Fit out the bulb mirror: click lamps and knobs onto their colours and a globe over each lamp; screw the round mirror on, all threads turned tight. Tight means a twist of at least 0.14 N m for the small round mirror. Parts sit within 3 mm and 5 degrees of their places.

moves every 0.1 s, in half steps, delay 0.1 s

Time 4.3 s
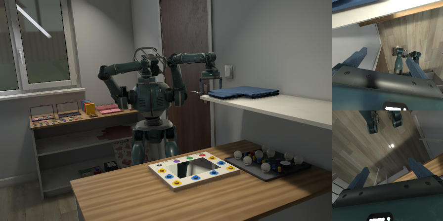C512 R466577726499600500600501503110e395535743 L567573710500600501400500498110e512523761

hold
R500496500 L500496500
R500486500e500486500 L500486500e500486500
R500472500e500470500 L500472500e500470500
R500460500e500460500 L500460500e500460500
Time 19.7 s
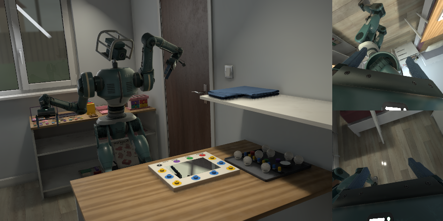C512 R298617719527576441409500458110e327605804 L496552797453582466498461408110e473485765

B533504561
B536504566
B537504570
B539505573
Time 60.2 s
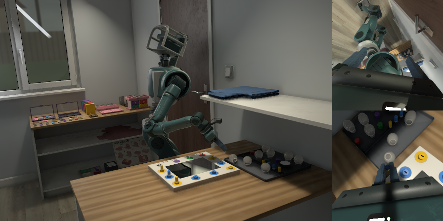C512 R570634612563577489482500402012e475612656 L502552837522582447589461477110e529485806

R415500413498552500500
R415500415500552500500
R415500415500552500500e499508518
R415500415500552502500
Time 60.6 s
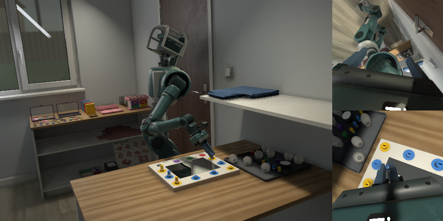C512 R551634593554576464445500417012e470613662 L502552837522582447589461477110e529485806

R414500419500552502500
R416500422498550500500
R421502426498546500500
R445508444500534502500
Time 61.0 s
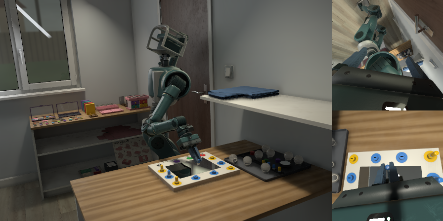C512 R532634575536576447417500444012e471614663 L502552837522581447589461477110e529485806

R472514468500520502500
R490512484
hold
R502500500500500500500
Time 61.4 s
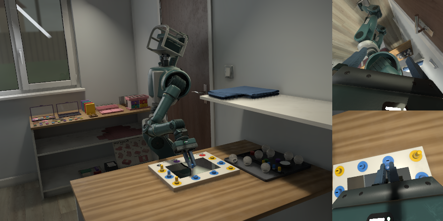C512 R526637568528577442410500456012e473614662 L502552837522581447589461477110e529485806

hold
hold
R500500500
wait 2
R506502485
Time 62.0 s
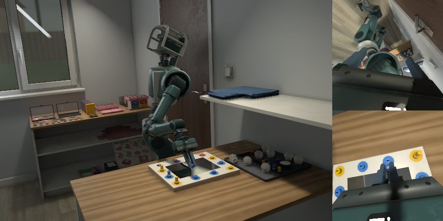C512 R526636568528577442410500456012e473615662 L502552837522582447589461477110e529485806

R514506472
R516516470
R512522475
R508520485
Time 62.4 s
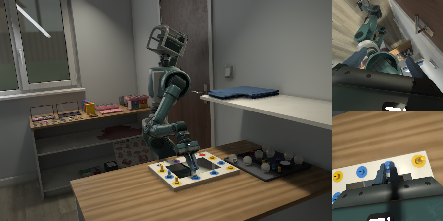C512 R528639563528577443410500456012e476614658 L502552837522582447589461477110e529485806

R503518494
R500514500
R498516502
R500516500
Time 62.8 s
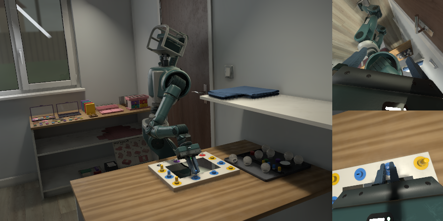C512 R529642562528576442410500456012e477615657 L502552837522581446589461477110e529485806

hold
hold
R496518501504500501500
R494530503508502503500
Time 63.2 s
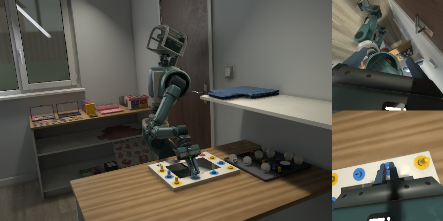C512 R529643562528576442410500456012e477615657 L502552837522581446589461477110e529485806

R489540505509502505500
R489550507511502506500
R489552507
R487554506
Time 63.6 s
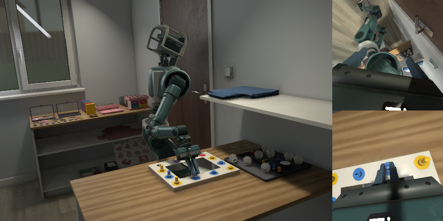C512 R529643562528576442410500456012e477615657 L502553838522581446589460477110e529485806

R487554506513502506500
hold
hold
R492534503509502505500e508506503
R496516501506500503500
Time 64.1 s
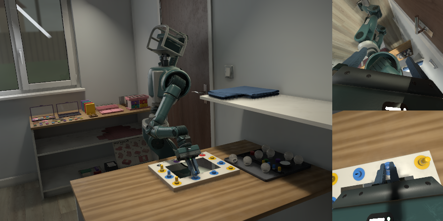C512 R529643562529576442410500456012e477615657 L502553838522581446589460477110e529485806

R498506502502500502500
R500498500500500502500
R500496500500500500500
R500494500
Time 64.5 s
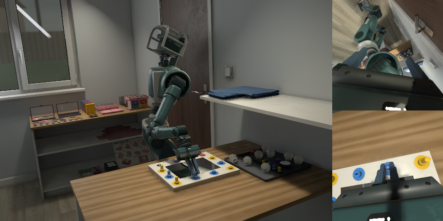C512 R529643562528577442410500456012e478615658 L502552837522582447589461477110e529485806

hold
hold
R500500500500500500500
hold
hold
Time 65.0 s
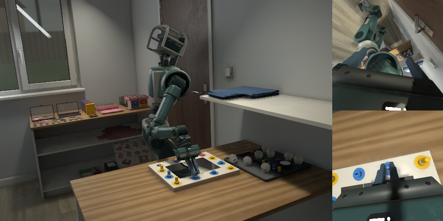C512 R529643562529577443410501456012e478615657 L502552837522582447589461477110e529485806

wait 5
R500500500500500500512
hold
hold
hold
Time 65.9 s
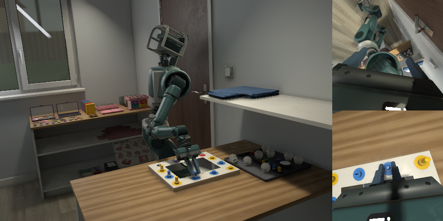C512 R529643562529577443410501456024e478615657 L502552837522582447589461477110e529485806

R500496500
R504474501
R517456506500498502500
R554464518502496502500
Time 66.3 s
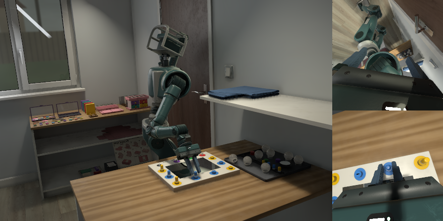C512 R529640562529577443410501456024e478615657 L502552837522582447589461477110e529485806

R591484527504492503500
R611498532504490503500
R614502536506490503500
R616504537506490503500
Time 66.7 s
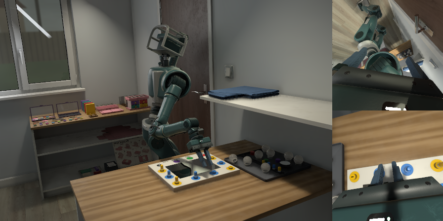C512 R547636567530578446413500451024e484615651 L502552837522582447589461477110e529485806

R614504534506490503500e554492461
R616506537506490503500e546476448
R614506536506492503500e543462439
R614506536506490503500e554460443
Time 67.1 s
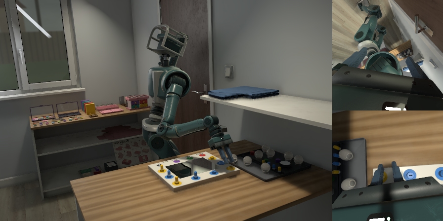C512 R573636575532581452417500445024e496613642 L502552837522582447589461477110e529485806

R614504536506490503500e564456444
R614504536506490503500e577462456
R612504536506490503500e587468470
R612504534506490503500e589458472
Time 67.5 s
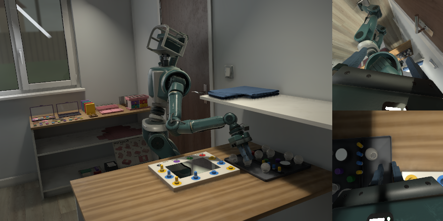C512 R598638583532584457421499439024e510604630 L502552837522581446589461477110e529485806

R603506531504490503500e585464484
R572512522
R540518514504496501500
R517514508
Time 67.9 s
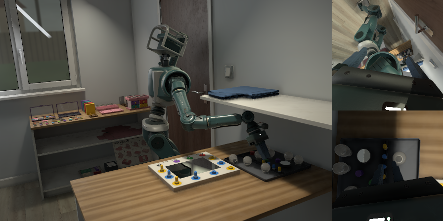C512 R619639589533586461424499435024e528597627 L502552837522582447589461477110e529485806

hold
hold
hold
hold
R502514500
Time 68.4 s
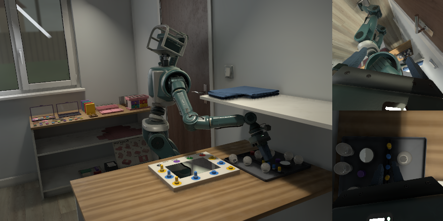C512 R621641591533587463425500434024e530598628 L502552837522582447589461477110e529485806

R504526503
R504530503e500502502
R502528500e497492494
R498518500e497492494
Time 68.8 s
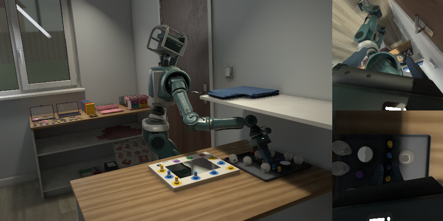C512 R622645591533587463425500434024e530599629 L502552837522582447589461477110e529485806

R500506500
hold
R500500500
R500500500500500500476
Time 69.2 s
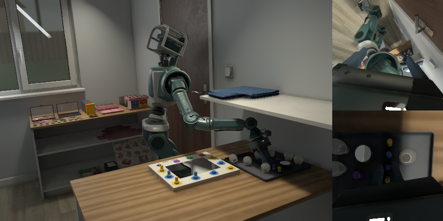C512 R622648591533587463425500434024e530598628 L502552837522582447589461477110e529485806

R500500500
hold
hold
hold
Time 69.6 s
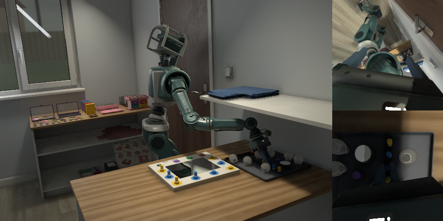C512 R622648591533587463425500434012e530598628 L502552837522582447589461477110e529485806

hold
hold
hold
R500490500
R496480499500498498500
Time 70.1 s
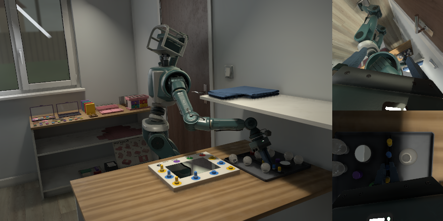C512 R622648591533587463425500434012e530598628 L502552837522582447589461477110e529485806

R476472499500486500500
R454472500500472500500
R436476499502460500500e412484482
R423480499502454500500e406492493
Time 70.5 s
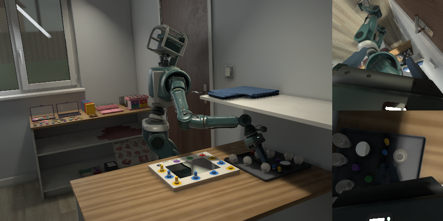C512 R615642591539586468436500423012e522594624 L502552837522582447589461477110e529485806

R415480498500450502500e403496502
R411480498500450502500
R410480493500450500500
R411482489500450500500
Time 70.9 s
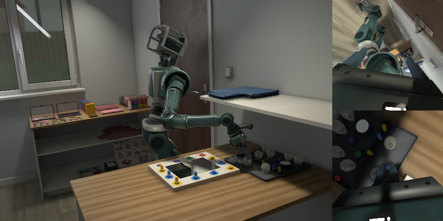C512 R595637590548586485469500405012e501593624 L502552837522582447589461477110e529485806

R413488484500448502500
R415492476500448502500
R416496468502448502500
R417498460500446502500
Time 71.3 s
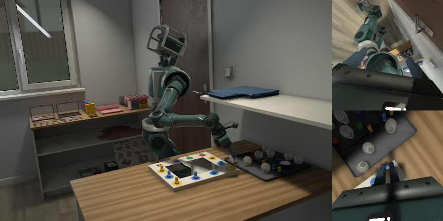C512 R576634586550586504508500400012e488591627 L502552837522582447589461477110e529485806

R419500456500448502500
R418500454500448502500
R421500457500450500500
R425502459500452500500
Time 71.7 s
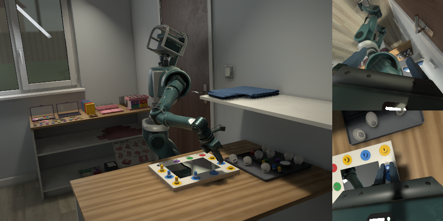C512 R558634576545586523546500411012e488586624 L502552837522581447589461477110e529485806

R444510470500464502500
R468518485498478502500
R485514494498490502500
hold
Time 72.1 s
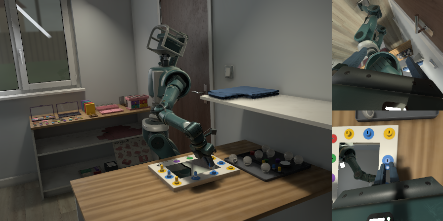C512 R547636571538586533566500424012e494581620 L502552837522581447589461477110e529485806

hold
hold
hold
R511506510
R522510519
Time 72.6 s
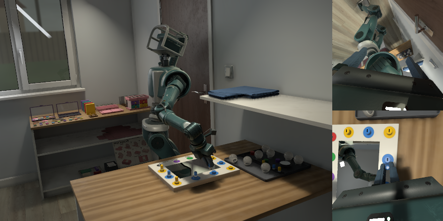C512 R547636570538587533566500425012e494581620 L502552837522582447589461477110e529485806

R524516519
R518522515
R509522509e505518505
R501518504
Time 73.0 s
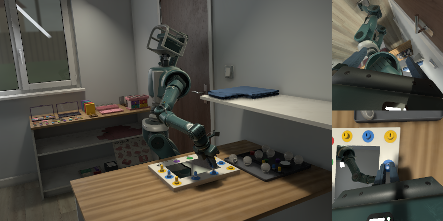C512 R552640574538587533566500425012e494583621 L502552837522582447589461477110e529485806

R500514500
R498512500
R500510500
hold
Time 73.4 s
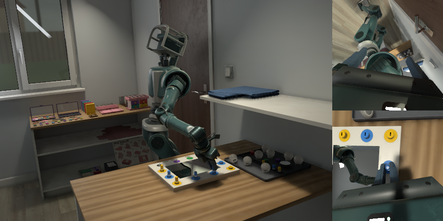C512 R552642575538586533566499425012e495585622 L502552837522581446589461477110e529485806

hold
R496516501500500502500
R492524503499500504500
R490530503
R487536504499502506500
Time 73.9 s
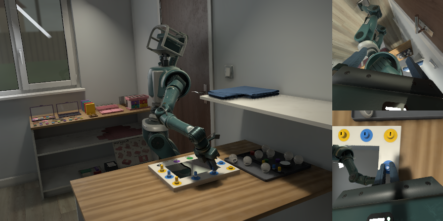C512 R552642575539586532566499425012e495585622 L502552837522581446589461477110e529485806

R487538504
R487538504
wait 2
R492524503501498506500
R496512501501498504500
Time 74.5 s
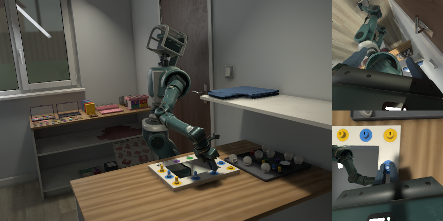C512 R552643575539587531565498424012e495586622 L502553837522581446589460477110e529485806

R498506502
R500500500502498502500
R500498500
hold
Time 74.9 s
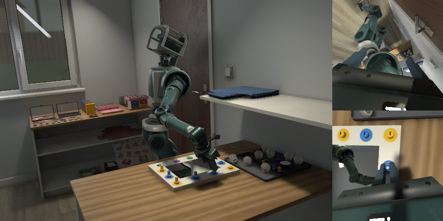C512 R552643575538587533566500425012e495585622 L502552837522582447589461477110e529485806

R500498500500500500500
hold
hold
R500498500500500500512
hold
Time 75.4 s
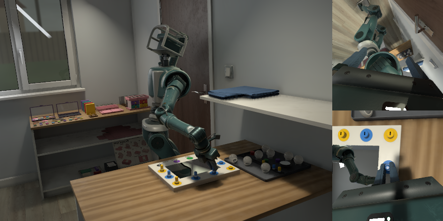C512 R552643575538587533566500425012e495585622 L502552837522582447589461477110e529485806

hold
hold
R500490500
R504470503
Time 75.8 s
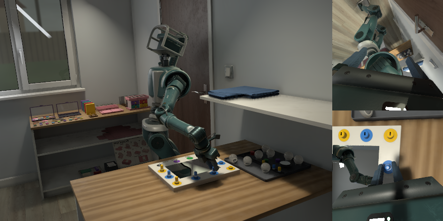C512 R552642575538587532566500424024e495585622 L502552837522582447589461477110e529485806

R521462509502512498500
R550470521503530496500
R569484528503544496500
R577494529503548494500
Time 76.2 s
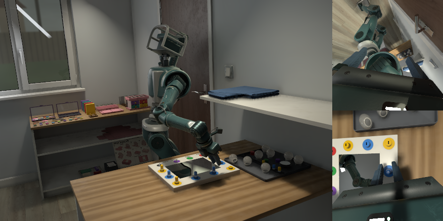C512 R557636577542586529557500418024e492585622 L502552837522582447589461477110e529485806

R579500529501550494500e491532519
R580500532501550494500
R576498531501550494500
R575500529501550492500
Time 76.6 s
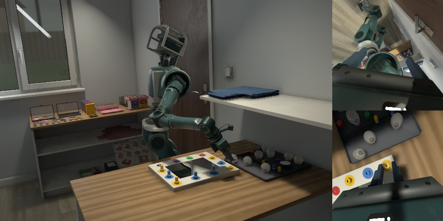C512 R575635584553584512523500403024e489591626 L502552837522582447589461477110e529485806

R577500529501550492500
R576498531501550494500
R575498527499550494500
R574502520499550494500e549522499
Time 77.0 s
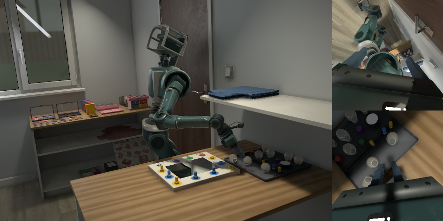C512 R592635590557582491485500401024e492594627 L502552837522582447589461477110e529485806

R573506512497550494500
R573508500497550494500
R569512485497550494500
R566516475497548494500
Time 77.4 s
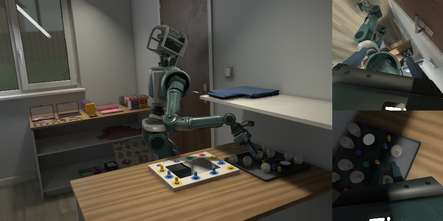C512 R608636593553579468449500414024e506598626 L502552837522582447589461477110e529485806

R554518475497538495500
R535522483498524498500e553502508
R518518490498512500500e527492498
R505510495e509488493
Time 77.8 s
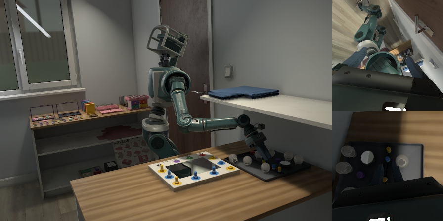C512 R620640589544577453427500432024e522600628 L502552837522582447589461477110e529485806

R500504498e499490494
hold
hold
hold
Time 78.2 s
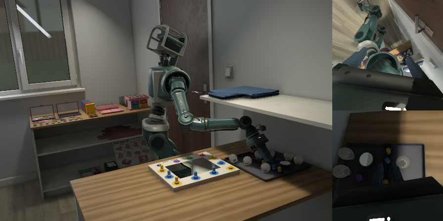C512 R621641588543576452426499433024e523598627 L502552837522582447589461477110e529485806

R508512489
R517524480
R519528478
R517524480
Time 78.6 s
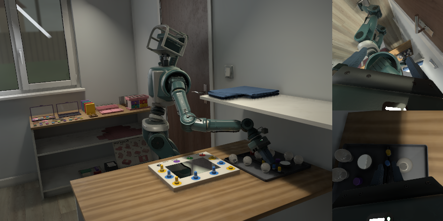C512 R624645585543577452426500433024e526598628 L502552837522582447589461477110e529485806

R510514487
hold
R500502500
R500502500502500498476
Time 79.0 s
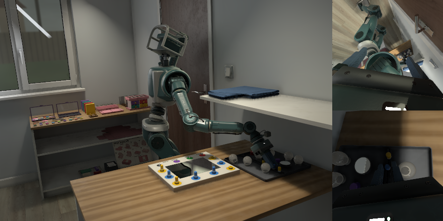C512 R625647583543577452426500433024e529599629 L502552837522582447589461477110e529485806

R500500500
hold
hold
hold
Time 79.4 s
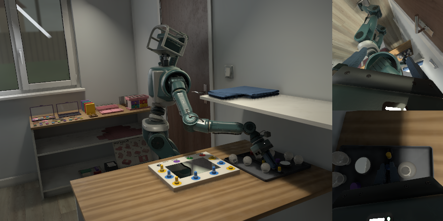C512 R626648583543577453426501433012e529599629 L502552837522582447589461477110e529485806

hold
R500478500
R496456501500498500500
R477440503500484500500
R458440510500470502500
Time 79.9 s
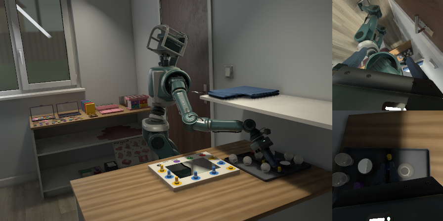C512 R625643583544577453426501433012e528597627 L502552837522582447589461477110e529485806

R445462517502458500500e414478480
R435488517502450500500e408496495
R429500514500448500500
R427500516500450500500
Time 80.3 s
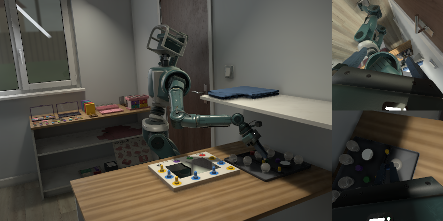C512 R613634586555577468449501414012e510592623 L502552837522582447589461477110e529485806

R427500516500450500500
R427502516500448502500
R427502516500448502500
R425502518502448500500
